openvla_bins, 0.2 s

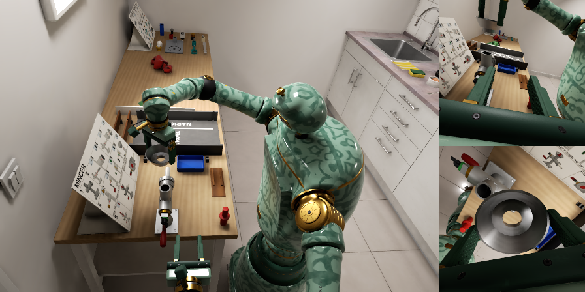R -204 24 1015, -7 75 66, -80 -44 42, 102. L -87 269 834, -8 -65 75, 99 1 12, 50. Base. Camera 1811, 8 -76 -65

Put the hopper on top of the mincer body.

136 163 114 126 155 153 215 128 128 128 128 128 128 116 128 128 128
